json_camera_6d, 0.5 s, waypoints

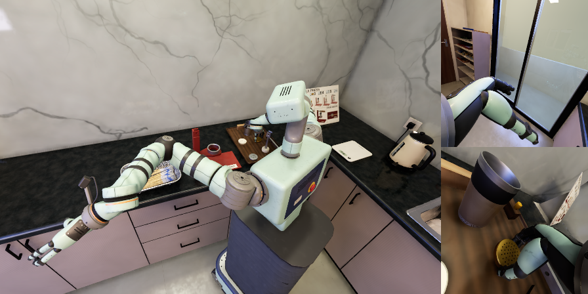R 270 -59 1494, -5 77 64, 64 -47 61, 52, tips 12 7 104, 18 72 105, 3 71 105. L -417 225 514, -83 29 48, 22 -62 75, 81, tips 13 10 103, 18 -89 104, 3 -90 105. Base. Camera 918, 5 -77 -64
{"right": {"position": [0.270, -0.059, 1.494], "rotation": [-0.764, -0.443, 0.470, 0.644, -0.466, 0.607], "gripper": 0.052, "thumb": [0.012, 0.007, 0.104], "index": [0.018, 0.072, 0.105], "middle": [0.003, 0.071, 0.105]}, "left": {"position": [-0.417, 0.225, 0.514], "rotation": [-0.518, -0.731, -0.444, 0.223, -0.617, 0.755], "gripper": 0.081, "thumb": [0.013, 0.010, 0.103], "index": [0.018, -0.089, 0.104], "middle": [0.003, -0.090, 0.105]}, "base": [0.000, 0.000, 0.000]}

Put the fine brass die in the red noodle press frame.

{"right": {"position": [0.265, -0.072, 1.476], "rotation": [-0.764, -0.450, 0.463, 0.643, -0.468, 0.606], "gripper": 0.037, "thumb": [0.015, 0.033, 0.100], "index": [0.017, 0.054, 0.103], "middle": [0.004, 0.063, 0.104]}, "left": {"position": [-0.417, 0.225, 0.514], "rotation": [-0.521, -0.730, -0.442, 0.222, -0.616, 0.756], "gripper": 0.081, "thumb": [0.013, 0.010, 0.103], "index": [0.018, -0.089, 0.104], "middle": [0.003, -0.089, 0.105]}, "base": [0.000, 0.000, 0.000]}
